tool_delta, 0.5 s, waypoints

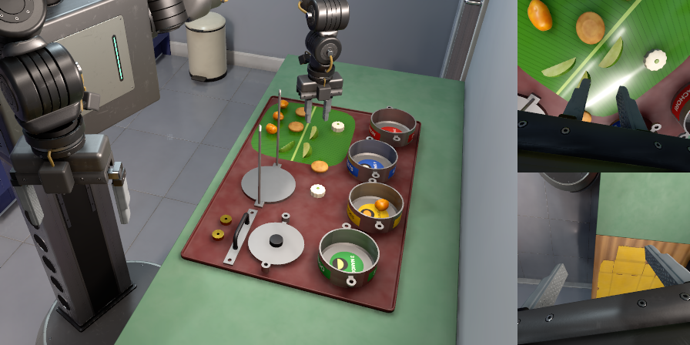R -243 506 510, 0 100 0, 100 0 2, 110. L 162 781 1164, 0 100 0, 98 0 21, 38. Base. Camera 867, 0 64 77, 100 -1 0

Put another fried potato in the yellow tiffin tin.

R500500500 L623426521500501489500 B500500500
